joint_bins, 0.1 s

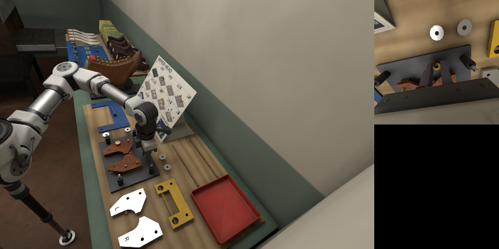R joints -65 104 84 122 75 87 -62, 643 21 53, 0 0 -100, 10 -99 0, 19. Torso joints 570. Base. Camera 533 -443 649, 39 65 -65, 91 -40 15

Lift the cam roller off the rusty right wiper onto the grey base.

128 127 130 128 130 127 128 0 128 128 128 128
